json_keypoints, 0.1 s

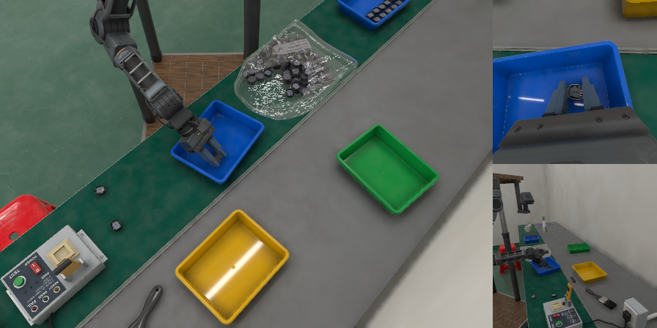R 675 134 23, 34 57 -75, 86 -52 0, 29. Camera 1264 204 1052, -48 1 -88, 2 100 0
{"arm": {"points": [633.8, 65.5, 112.1, 654.2, 146.6, 22.6, 696.0, 121.3, 22.6]}}

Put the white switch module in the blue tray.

{"arm": {"points": [634.8, 65.4, 112.0, 649.2, 150.1, 22.6, 702.4, 118.0, 22.3]}}
